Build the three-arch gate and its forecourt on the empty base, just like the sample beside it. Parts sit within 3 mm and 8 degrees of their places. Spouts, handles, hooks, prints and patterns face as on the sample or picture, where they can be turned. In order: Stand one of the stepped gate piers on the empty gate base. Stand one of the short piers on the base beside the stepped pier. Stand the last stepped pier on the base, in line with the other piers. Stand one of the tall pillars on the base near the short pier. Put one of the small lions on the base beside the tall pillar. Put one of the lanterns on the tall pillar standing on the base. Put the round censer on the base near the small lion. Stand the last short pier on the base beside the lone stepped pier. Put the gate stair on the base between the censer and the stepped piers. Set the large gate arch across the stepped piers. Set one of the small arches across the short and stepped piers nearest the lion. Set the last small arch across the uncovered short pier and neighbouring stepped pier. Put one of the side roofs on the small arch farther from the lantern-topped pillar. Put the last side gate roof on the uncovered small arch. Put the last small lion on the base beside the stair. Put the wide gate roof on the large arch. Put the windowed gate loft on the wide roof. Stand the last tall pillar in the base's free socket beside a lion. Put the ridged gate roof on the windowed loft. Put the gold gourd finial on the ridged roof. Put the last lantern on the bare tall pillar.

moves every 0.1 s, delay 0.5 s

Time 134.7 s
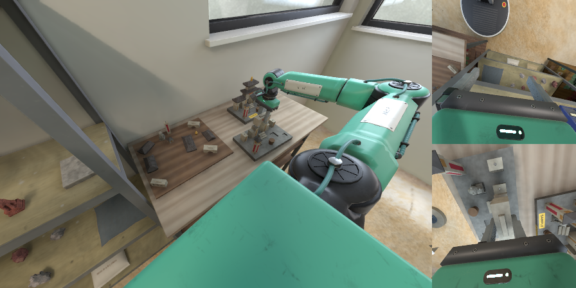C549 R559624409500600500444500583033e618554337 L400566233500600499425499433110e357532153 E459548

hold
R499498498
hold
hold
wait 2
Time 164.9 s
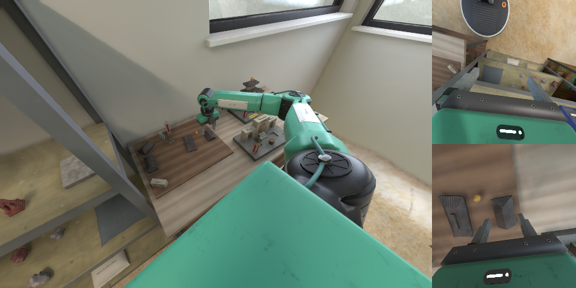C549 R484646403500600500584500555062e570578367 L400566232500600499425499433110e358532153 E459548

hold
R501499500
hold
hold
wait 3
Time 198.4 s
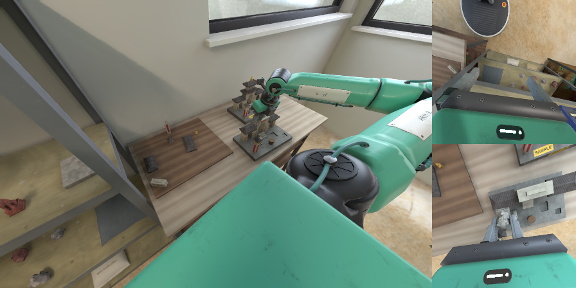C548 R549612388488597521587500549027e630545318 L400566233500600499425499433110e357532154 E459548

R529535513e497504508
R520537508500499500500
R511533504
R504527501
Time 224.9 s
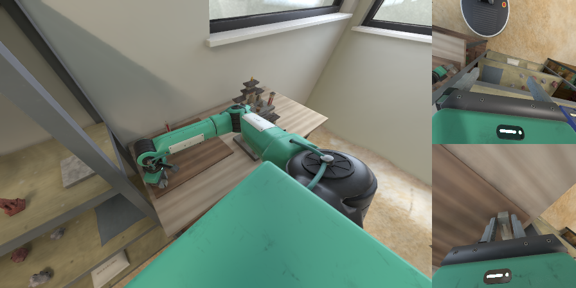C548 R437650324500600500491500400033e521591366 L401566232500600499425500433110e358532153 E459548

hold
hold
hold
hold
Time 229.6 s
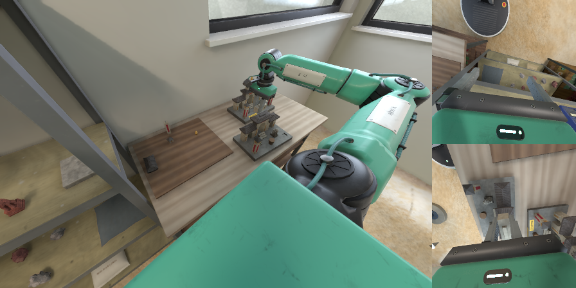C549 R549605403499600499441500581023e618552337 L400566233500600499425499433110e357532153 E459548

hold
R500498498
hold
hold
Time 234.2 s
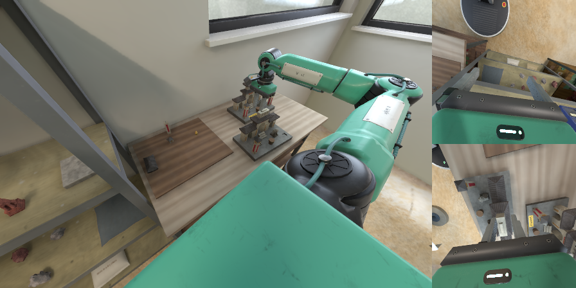C548 R542603406500600501438500578032e610556346 L400566233500600499425499433110e357532154 E459548

R448502501502482499500
R448502502502482499500
R448504502503482499500
R449505501503482500500
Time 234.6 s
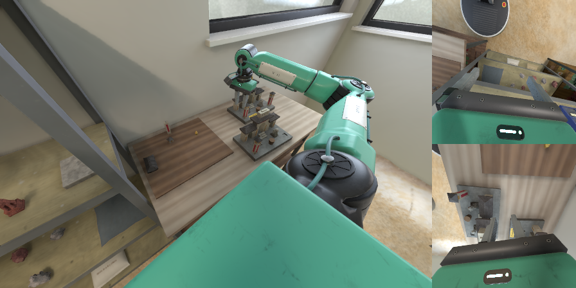C549 R519602407502600503420500560032e595564358 L400566233500600499425499433110e357532153 E459548

R449505501502482500500
R449506501502482500500
R448508501503482500500
R448509501503482500500
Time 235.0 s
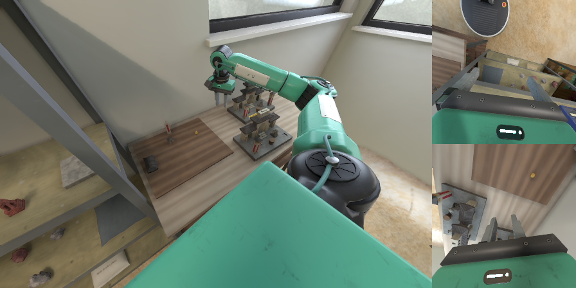C549 R496603408503600506407500536032e576568367 L400566233500600499425499433110e357532153 E459548

R449509502503482501500
R449510502503483501500
R449512501502483501500
R449514501502483501500
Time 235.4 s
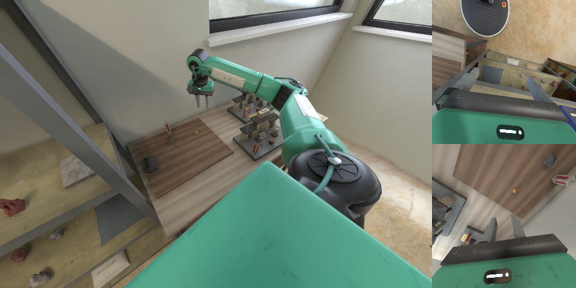C549 R473606408501599510400500509032e556571372 L400566232500600499425499433110e358532153 E459548

R451515502502484501500
R457517501502486501500
R464519501502489501500
R475522501502494501500
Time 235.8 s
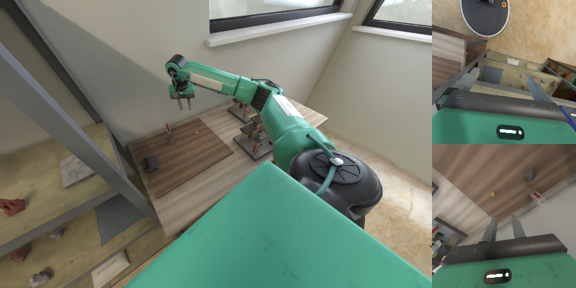C549 R450611409497599514402500481032e537572373 L401566232500600499425499433110e358532153 E459548

R487521500501498501500
R496516500
R500510500
R501505500
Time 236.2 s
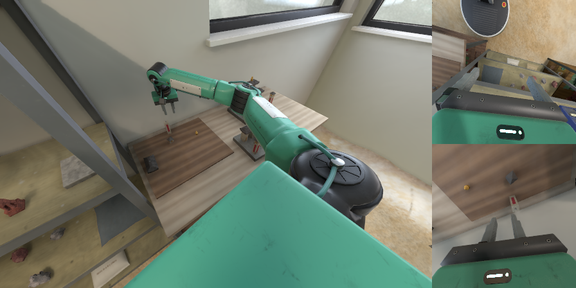C549 R431618410494599515408500461032e523573371 L401566232500600499425499433110e358532153 E459548

hold
hold
R502499499
hold
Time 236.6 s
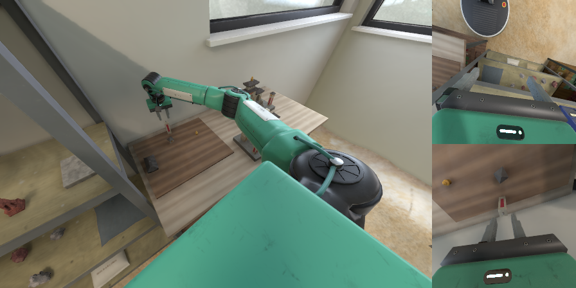C549 R423627410492598516410500456032e515577368 L401566232500600499425499433110e358532153 E459548

hold
hold
hold
hold
hold
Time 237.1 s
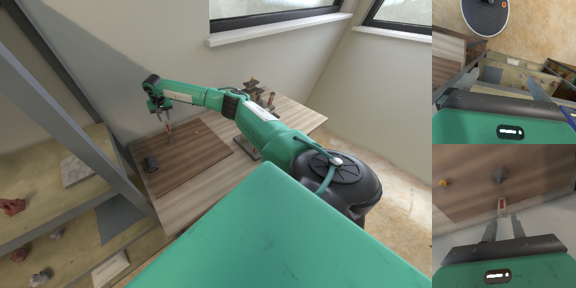C549 R423628410492598516410500456032e516577369 L401566232500600499425500433110e358532153 E459548

R502499500
hold
hold
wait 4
R502505500
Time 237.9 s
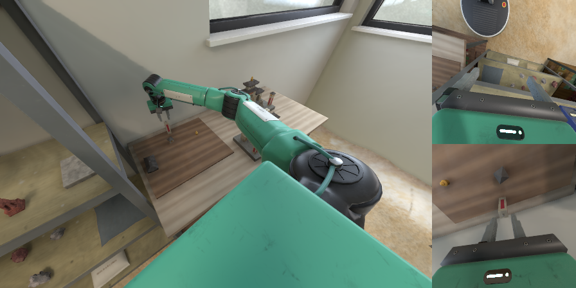C549 R423628410492598516410500456032e516577369 L401566232500600499425499433110e358532153 E459548

R502512500
R501518500
R500520499
R501517499
R502512500
R501506500
R501503499
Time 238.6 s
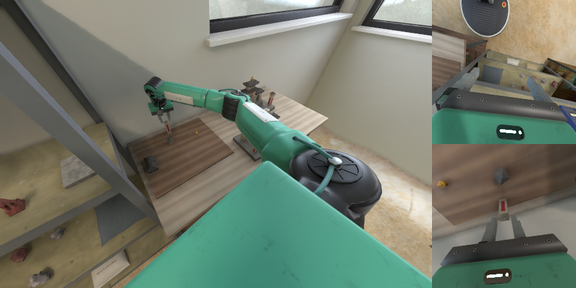C549 R423633410492598516410500456032e516579368 L401566232500600499425499433110e358532153 E459548

hold
hold
R501499500500500500468
hold
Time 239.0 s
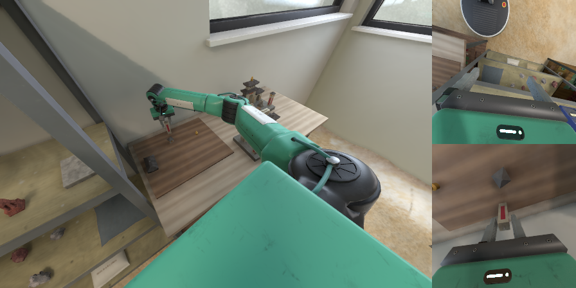C549 R423639410492598516410500456032e515582367 L401566232500600499425499433110e358532153 E459548

hold
hold
hold
hold
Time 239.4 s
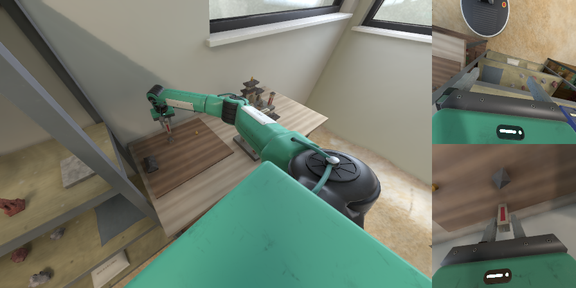C549 R423640410492598516410500456031e515582367 L401566232500600499425499433110e358532153 E459548

R502488499
R505476498500501500500
R514465494500503500500
R524461488500504500500
R535463484500507500500
R541468482499510500500e538495506
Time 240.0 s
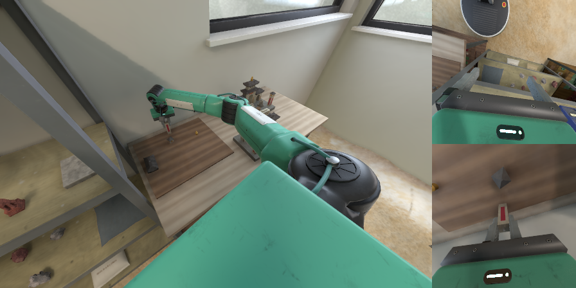C549 R423638410492598516410500456021e516581367 L401566232500600499425499433110e358532153 E459548

R545474482499511500500
R547477482499511500500
R548479482500511500500
R549481482500511499500
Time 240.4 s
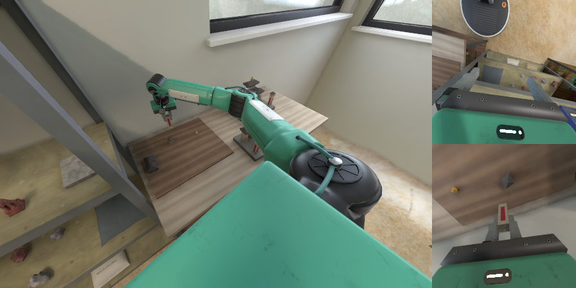C549 R433623406493598517407500462021e527575371 L401566232500600499425500433110e358532153 E459548

R551483484499512499500
R551485485499512500500
R552486486500512500500
R553487487500513499500
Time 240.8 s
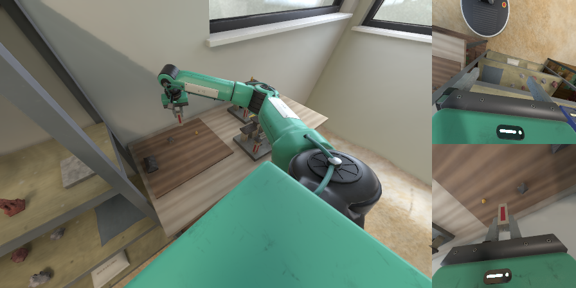C549 R453612398495598518402499478021e546574372 L401566232500600499425500433110e358532153 E459548

R553488489499513499500
R553489491499512500500
R554491492499512500500
R555492493500513500500
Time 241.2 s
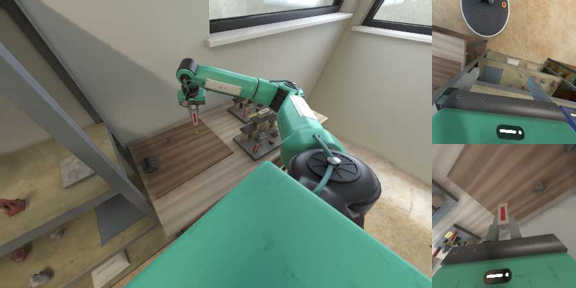C549 R475606392498598518400499496021e566570370 L400566232500600499425500433110e358532153 E459548

R554493495500513500500
R554494497500513500500
R554495498500513499500
R554496499499512499500
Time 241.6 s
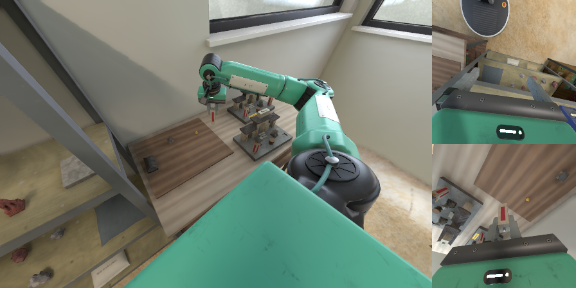C549 R495602389502598518401499513021e582567365 L400566232500600499425499433110e358532153 E459548

R553498502500512500500
R553500503500512500500
R553501504500512500500
R553502506500512500500e523486467
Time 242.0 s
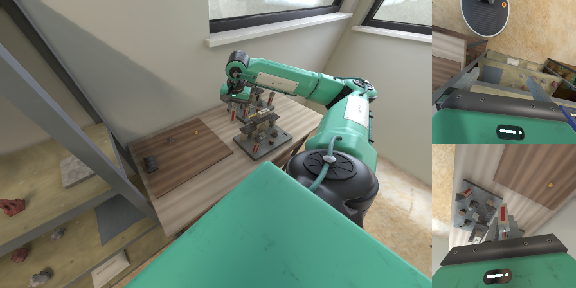C549 R522599388506598517406500535021e607558349 L400566233500600499425499433110e357532153 E459548

R553504508500512500500
R552506509500512500500
R551509510500512499500
R549512512500512499500
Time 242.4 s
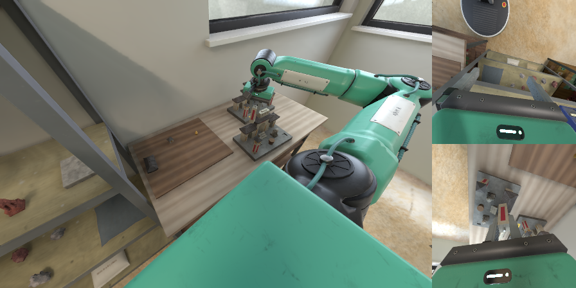C548 R542599389508599515413500549021e618552337 L400566233500600499425499433110e357532153 E459548

R548516513500511500500
R546520513501511500500e505498489
R542525512501511500500
R538530512500510500500
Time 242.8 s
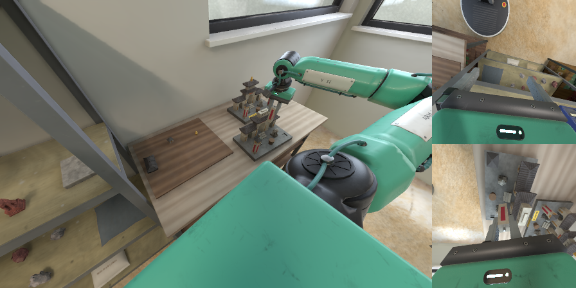C548 R569603395511599513425500566021e628544321 L400566233500600499425499433110e357532154 E459548

R528534509500508500500
R518536506501505499500
R510532503501502499500
R504525500
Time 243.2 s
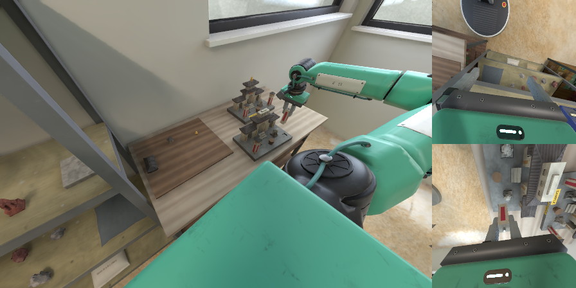C548 R589612401513599511438500578021e630542316 L400566233500600499425499433110e357532154 E459548

R500517499
R500510498
hold
R500500499
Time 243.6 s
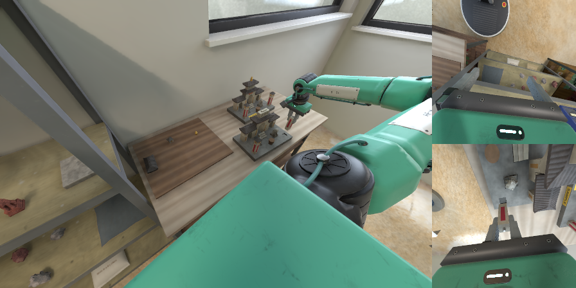C549 R599628404514598510445500583021e629542319 L400566233500600499425499433110e357532153 E459548

hold
hold
R499498498
hold
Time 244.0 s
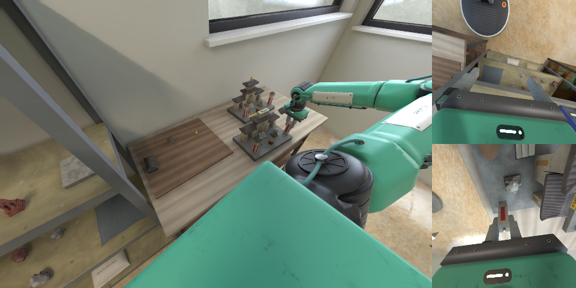C549 R599634404514598510445500583021e628543321 L400566233500600499425499433110e357532153 E459548

hold
hold
hold
hold
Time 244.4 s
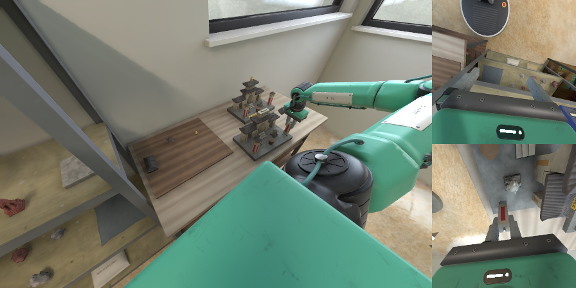C549 R599634404514598510445500583021e628543321 L400566233500600499425499433110e357532154 E459548

hold
hold
R499498498
hold
hold
R500498499
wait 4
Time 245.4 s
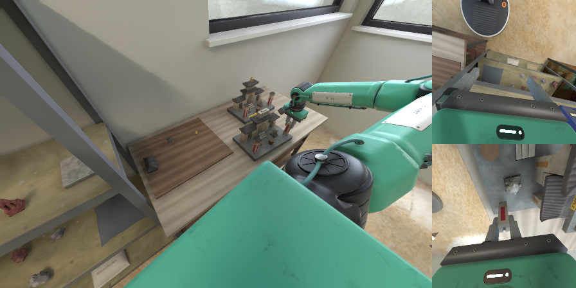C548 R598634404514598510445500583021e628543321 L400566233500600499425499433110e357532154 E459548

hold
R500500498
R500502498
R500503499
R500504499
R499504499
R499504499e500504501
R500504499e500504501
R500503498e500503501
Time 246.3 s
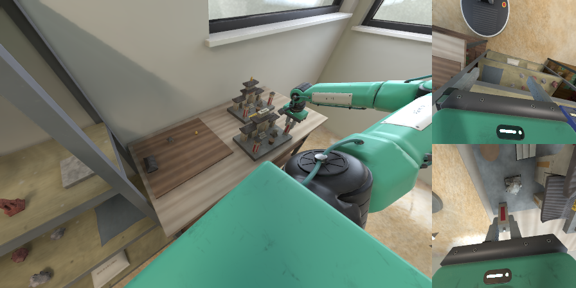C548 R599635404515598510445500583021e628543321 L400566233500600499425499433110e357532154 E459548

R500501498e499501502
R500500498
hold
hold
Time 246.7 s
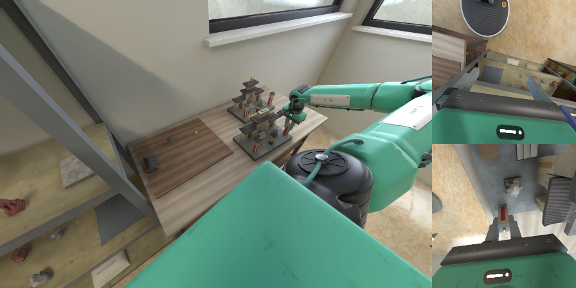C548 R598638404514598510444500583021e627544322 L400566233500600499425499433110e357532154 E459548

hold
R500499499
hold
hold
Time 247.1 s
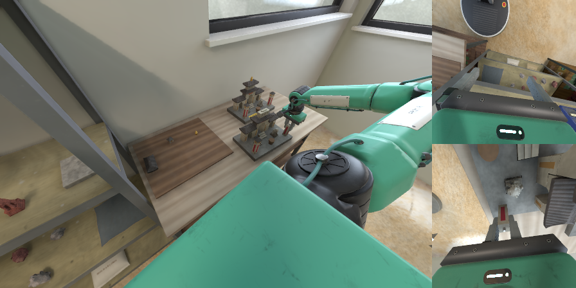C548 R598638404515598510445500583021e627544322 L400566233500600499425499433110e357532154 E459548

hold
R500499499500500500511
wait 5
R500488498
R500476498
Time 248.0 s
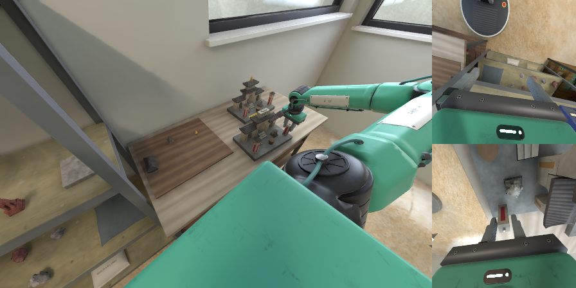C548 R598638404515598510445500583032e627544322 L400566233500600499425499433110e357532154 E459548

R495465496
R487459492500501500500
R475463486500505500500
R462472480499509501500e500504501
R455480477499512501500
R453487477499513501530
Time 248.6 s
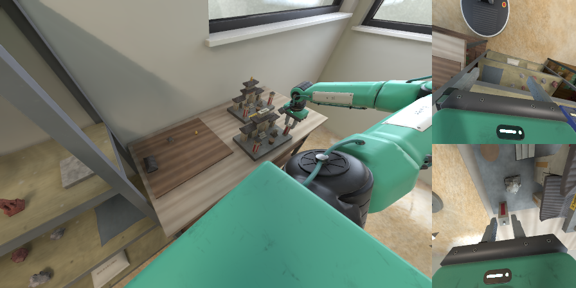C549 R598631404515598510445500583032e628543320 L400566233500600499425499433110e357532153 E459548

R451492477499513501500
R450493477500513502500
R450495477500513502500
R450497478499513502500
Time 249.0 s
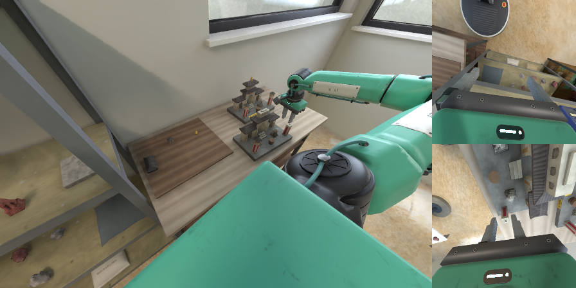C548 R582616396515599507455500589032e629543318 L400566233500600499425499433110e357532154 E459548

R450499479499514502500
R449500480500514502500
R449501480500514502500
R449502481500514501500
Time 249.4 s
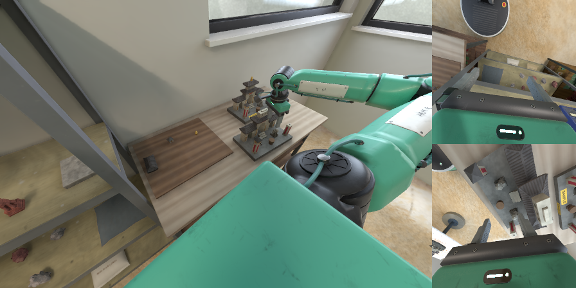C548 R560613386514599504474500597062e625546326 L400566233500600499425499433110e357532154 E459548

R448503482500515502500
R448504483500515502500
R449504484501515502500e461519532
R448504484501514502500
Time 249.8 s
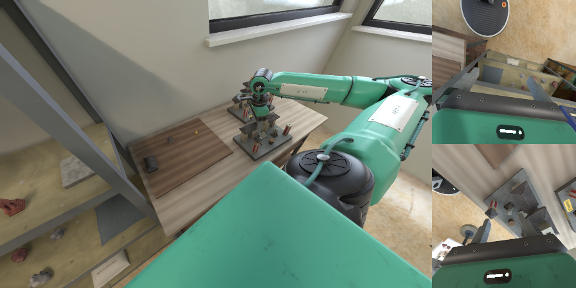C548 R538614377512599500495500600062e617553339 L400566233500600499425499433110e357532154 E459548

R448504485500514502500
R448506485500515502500
R448507486501515502500
R448507488501515502500
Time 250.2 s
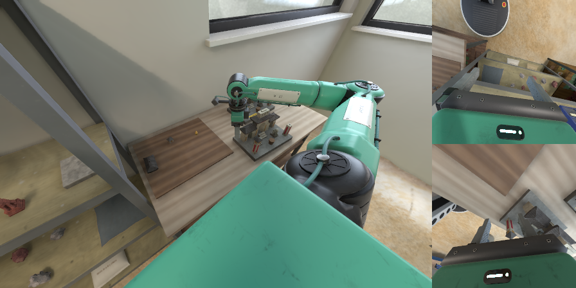C549 R514615370509600498518500598062e601562353 L400566233500600499425499433110e357532153 E459548

R448507488501514502500
R448508489501514502500
R448509490501514502500
R448509490501514502500e448512506
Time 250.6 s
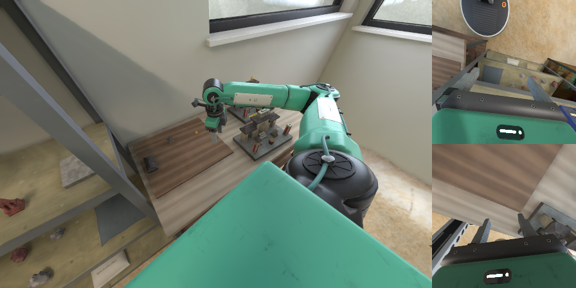C549 R491618363507600497539500592062e581571365 L400566233500600499425499433110e357532153 E459548

R448510491501514502500e447510503
R448511492502513502500e448510500
R448512492502513502500
R448512494501513502500
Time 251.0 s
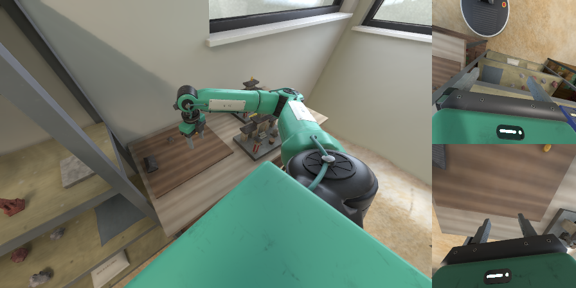C549 R467622358504600497558500581062e558578370 L400566232500600499425499433110e358532153 E459548

R449514495501512501500
R451516495502512501500
R455517496502510502500
R461518497501507502500
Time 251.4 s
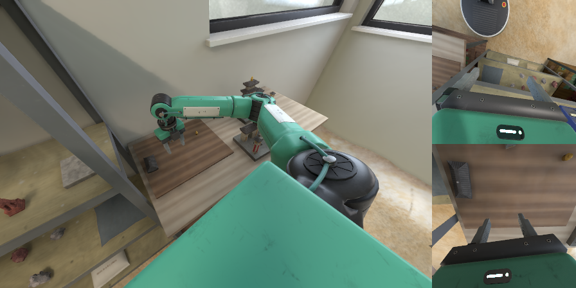C549 R444627355502600498574500567062e535583370 L401566232500600499425499433110e358532153 E459548

R473520499500504501500
R484520500
R494516500
R500511500
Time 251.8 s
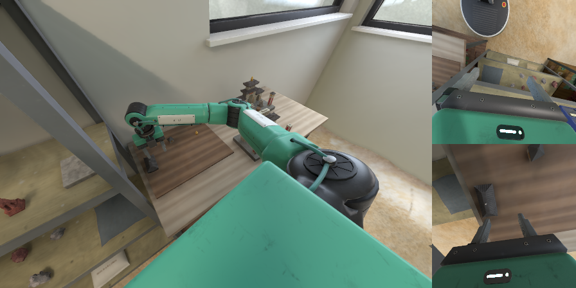C548 R422635352501600499585500553062e514587365 L401566232500600499425499433110e358532153 E459548

hold
hold
R501499500
hold
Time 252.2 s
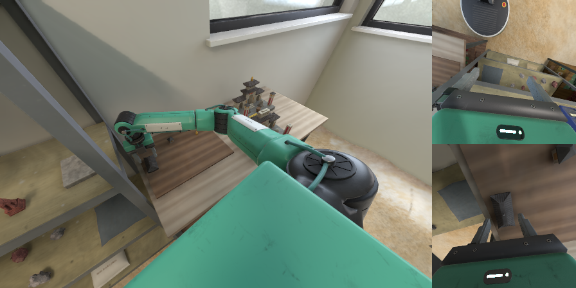C548 R413643352500600499587500550062e507590362 L401566232500600499425500433110e358532153 E459548

hold
hold
R502499501
hold
R502499500
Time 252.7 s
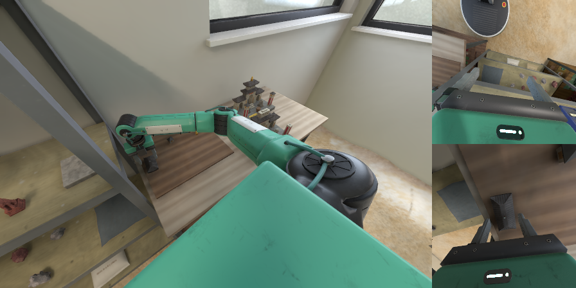C548 R413645352500600499587500550062e507591361 L401566232500600499425500433110e358532153 E459548

hold
R502500500
hold
hold
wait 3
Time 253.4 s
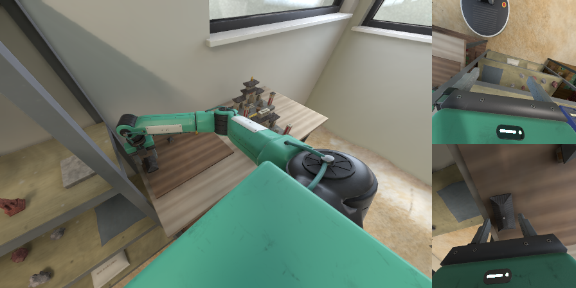C548 R413645352500600499587501550062e507591361 L401566232500600499425500433110e358532153 E459548

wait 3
R501504499
R501510499
R501513500
R501512500
R501511500
R501510500
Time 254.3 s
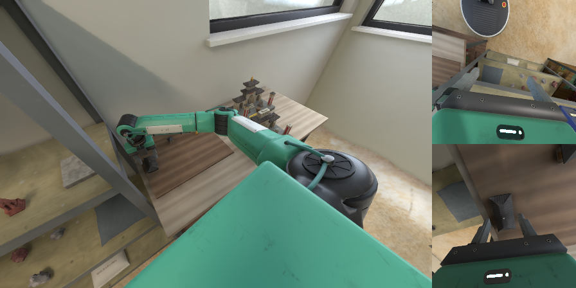C548 R413646352500600499587501550062e507591361 L401566232500600499425500433110e358532153 E459548

R502506500
R502503500
R501501500
hold
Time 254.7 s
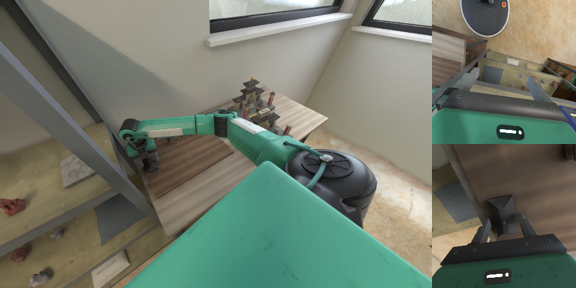C548 R413652352500600499587500550062e507594360 L401566232500600499425500433110e358532153 E459548

hold
hold
hold
R501500500
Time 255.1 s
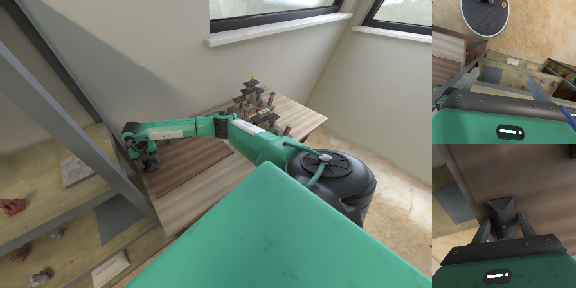C548 R413654352500600499587500550062e507595360 L401566232500600499425500433110e358532153 E459548

R502501500
R501499500
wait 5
R502499500500500500460
R502499500500500500460
R502499499500500500460
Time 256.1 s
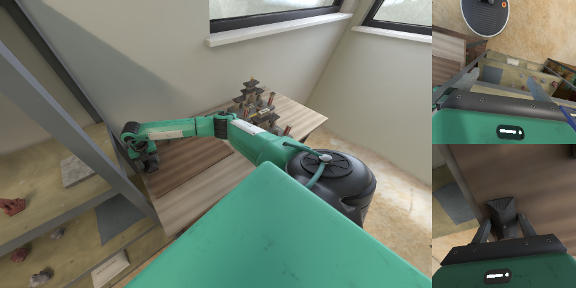C548 R413654352500600499587501550062e507595360 L401566232500600499425500433110e358532153 E459548

R501499499500500500490
R501499500500500501490
R501499500500500501490
hold
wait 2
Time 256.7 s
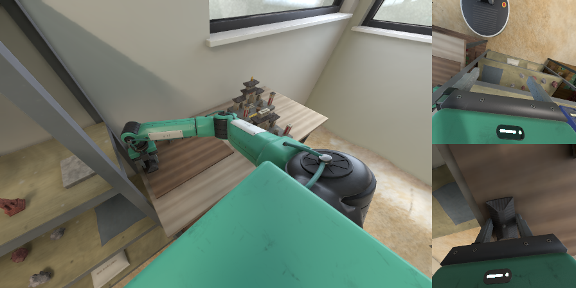C548 R413654352500600499587500550051e507595360 L401566232500600499425500433110e358532153 E459548

hold
R503489500
R507478502
R519471507500503500500
R531468511500507500500
R541470514500510500500
